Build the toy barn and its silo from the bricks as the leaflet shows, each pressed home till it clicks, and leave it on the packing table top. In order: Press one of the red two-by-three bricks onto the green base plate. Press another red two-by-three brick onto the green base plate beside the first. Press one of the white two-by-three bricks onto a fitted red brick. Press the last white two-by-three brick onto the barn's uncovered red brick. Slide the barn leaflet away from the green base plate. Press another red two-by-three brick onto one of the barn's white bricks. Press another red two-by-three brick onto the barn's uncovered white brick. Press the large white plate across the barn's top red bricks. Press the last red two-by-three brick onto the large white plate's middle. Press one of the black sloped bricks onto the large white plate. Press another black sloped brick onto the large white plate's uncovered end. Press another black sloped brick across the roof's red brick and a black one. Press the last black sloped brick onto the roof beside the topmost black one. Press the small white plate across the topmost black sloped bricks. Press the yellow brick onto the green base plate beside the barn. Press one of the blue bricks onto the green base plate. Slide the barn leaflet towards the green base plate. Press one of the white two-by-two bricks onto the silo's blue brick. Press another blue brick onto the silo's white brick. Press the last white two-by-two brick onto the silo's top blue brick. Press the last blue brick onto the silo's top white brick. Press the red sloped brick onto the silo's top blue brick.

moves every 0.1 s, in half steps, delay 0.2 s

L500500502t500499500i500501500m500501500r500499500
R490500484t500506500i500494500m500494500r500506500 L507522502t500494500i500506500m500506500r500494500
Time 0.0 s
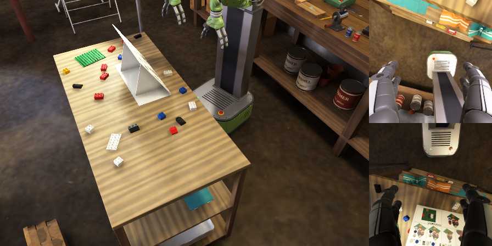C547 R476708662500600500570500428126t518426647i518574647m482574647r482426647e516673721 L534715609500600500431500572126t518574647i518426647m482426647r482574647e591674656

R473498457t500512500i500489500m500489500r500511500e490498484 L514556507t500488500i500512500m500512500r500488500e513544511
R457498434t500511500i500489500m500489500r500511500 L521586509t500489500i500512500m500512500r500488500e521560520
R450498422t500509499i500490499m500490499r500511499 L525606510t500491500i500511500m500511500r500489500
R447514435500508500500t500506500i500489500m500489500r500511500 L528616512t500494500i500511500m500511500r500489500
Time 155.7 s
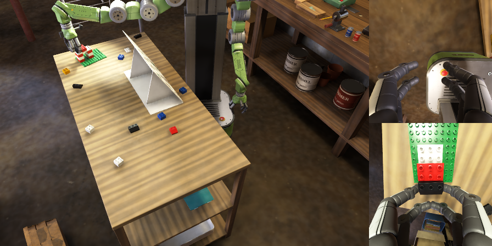C547 R324742631499600500567500426040t519473646i518530647m482505640r482495640e401686640 L584854611500600500400500495049t518533646i518467646m482467646r482533646e577746673

R504504501
R502508501
R502512501
R502520501
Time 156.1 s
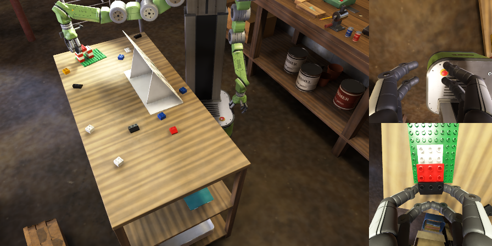C547 R324742632499600500567500426040t519473646i518530647m482505640r482495640e401687640 L584854611500600500400500495049t518533646i518467646m482467646r482533646e577746673

R502530501
R502530501
hold
R502514501
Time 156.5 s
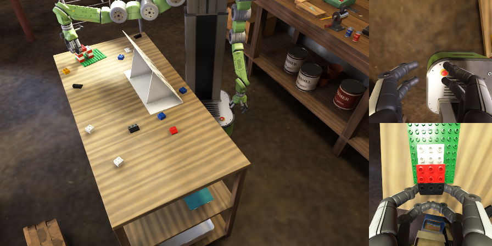C547 R324744632499600500567501426040t519474646i518530646m482505640r482495640e401686640 L584854611500600500400500494049t518533646i518467646m482467646r482533646e577746673

R504504499
R502504501
hold
R504504501
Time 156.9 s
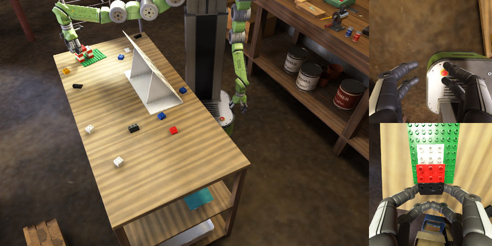C547 R324743632500600500567500426040t519474646i518530646m482505640r482495640e401686640 L583854611500600500400500495049t518533646i518467646m482467646r482533646e577746673

hold
hold
R502500501t499525491i500463486m500485492r500515492
R502498501t500509498i500487498m500495498r500506498
Rt500499500i500500501m500501500r500499500
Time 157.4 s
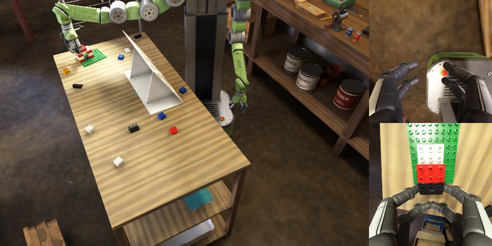C547 R325743632500600500567500426041t519473646i518530647m482505641r482494641e401687640 L584854611500600500400500495049t518533646i518467646m482467646r482533646e577746673

Rt500499500i500501500
Rt500498500i500501500m500501500r500498500
R504494499t500498500i500501500m500502500r500498500
R510464498500508500500t500495499i500504499m500508501r500492501
R519432495500522500500t500488499i500510499m500523504r500477504
R540422488500548500500t500489500i500509500m500526505r500475505
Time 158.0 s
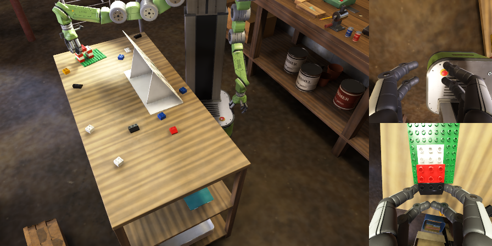C547 R325741631500600500565500424049t519469646i518533647m482509641r482491641e402686640 L583854611500600500400500495049t518533646i518467646m482467646r482533646e577746673

R559430481500570500500t500495501i500504500m500521504r500479504
R564434476500580498500t500501501i500499500m500512502r500488502e541492490 Le500502500
R562436477500580498500t500503500i500497500m500506501e543466491 Le500502502
R555444482500568498500r500497500e542458494 Le500502500
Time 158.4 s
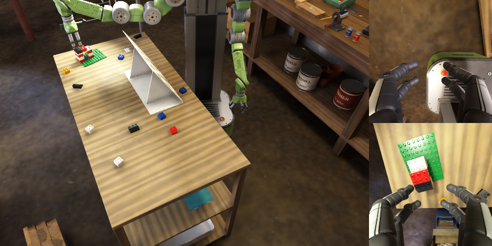C547 R336725628499600500525500403065t519460647i518541647m482535646r482465646e409687638 L584854611500600500400500494049t518533646i518467646m482467646r482533646e577747673

R546456487500554498500e534462496 Le500500502
R527474493499532496500m500501500
hold
hold
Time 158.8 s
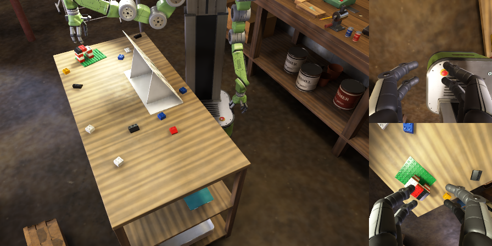C547 R344716625498600500486500401060t519462646i518538647m482537647r482463646e417680637 L584854611500600500400500495049t518533646i518467646m482467646r482533646e577747673

R500500502500500500500
R502498501
hold
hold
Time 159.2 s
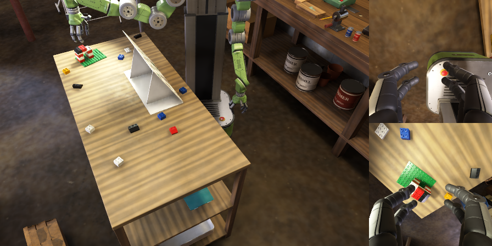C547 R345716625500600500484500401060t519462646i518538647m482538647r482462646e416680637 L583854611500600500400500495049t518533646i518467646m482467646r482533646e577747673

hold
B502501500
B506503500
B513506500
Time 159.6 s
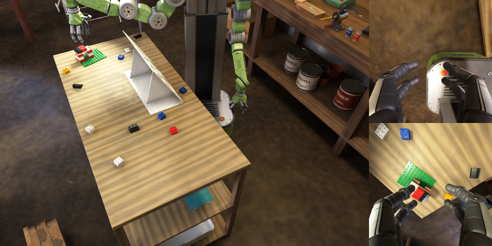C547 R345716624500600500484500401060t519462646i518538647m482538647r482462646e417680637 L584854611500600500400500494049t518533646i518467646m482467646r482533646e577747673

B520509500
B526511500
B532514500
B538517500
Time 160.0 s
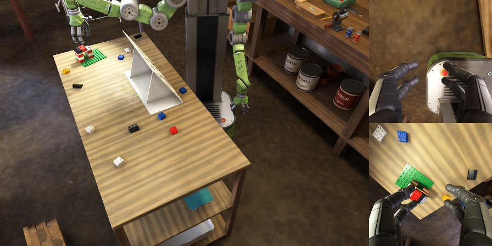C547 R349716617500600499484499401060t519462646i518538647m482538647r482462646e421680629 L588854603500600500400500495049t518533646i518467646m482467646r482533646e581747665

B544519500
B548521500
B552523500
R503498497 B556525500
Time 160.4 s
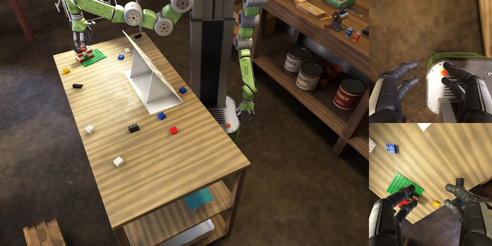C547 R356716601500600499484499401060t519462646i518538647m482538647r482462646e430680611 L595854588500600500400500495049t518533646i518467646m482467646r482533646e590747647

B559527500
B562528500
B563528500
B564528500
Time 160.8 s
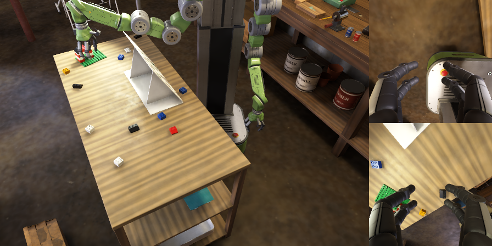C547 R371716573500600500484499401060t519462646i518538647m482538647r482462646e443679586 L610854560500600500400500495049t518533646i518467646m482467646r482533646e603747622

B565529500
B565529500
B563528500
B562527500
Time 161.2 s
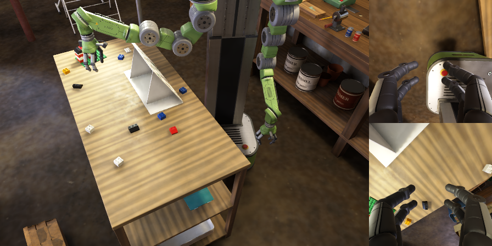C547 R383716549500600500484500401060t519462646i518538647m482538647r482462646e457680558 L622854535500600500400500495049t518533646i518467646m482467646r482533646e618747594

B560526500
B556525500
B552524500
B548522500
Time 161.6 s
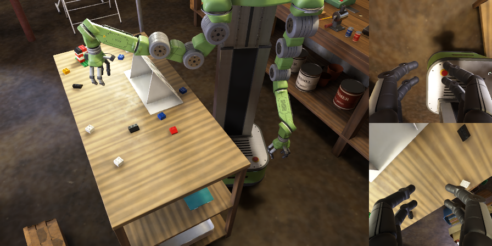C547 R398716519500600500484500401060t519462646i518538647m482538647r482462646e470680532 L637854506500600500400500495049t518533646i518467646m482467646r482533646e631747568

B544519500
B538517501
B533514500
B526512500
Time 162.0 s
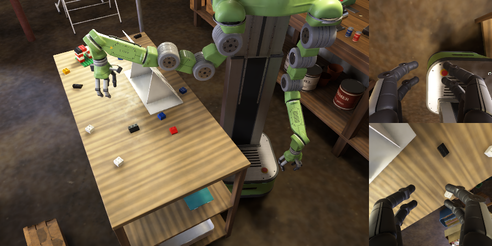C547 R408716500499600500484500401060t519462646i518538647m482538647r482462646e480680513 L647854487500600500400500494049t518533646i518467646m482467646r482533646e640747549

B520509500
B513506500
B507503500
hold
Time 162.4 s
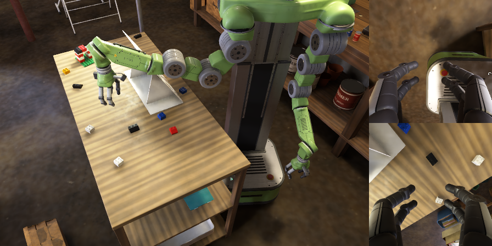C547 R413716491499600500484500401060t519462646i518538647m482538647r482462646e484680504 L651854478500600500400500494049t518533646i518467646m482467646r482533646e645747540

hold
hold
hold
hold
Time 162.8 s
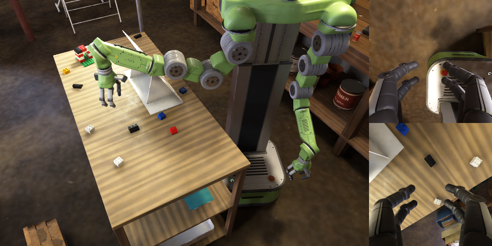C547 R413716491500600500484500401060t519462646i518538647m482538647r482462646e485680503 L652854478500600500400500494049t518533646i518467646m482467646r482533646e645747540

R521526493500522500500
R536558489500544500500e534552498
R550582484500560500500e551560498
R557592480500570500500e557568496 Le500500502
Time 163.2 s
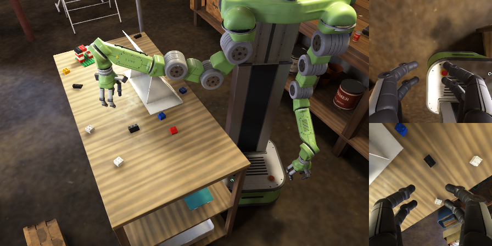C547 R416720490500600500473500404060t519462646i518538647m482538647r482462646e488685503 L652854478500600500400500494049t518533646i518467646m482467646r482533646e645747540

R561598479500576498500e557574498 Le500498500
R557594480500574498500e553578499 Le499498496
R546584485500558500500e541572500 Le500498500
R533566490500540500500
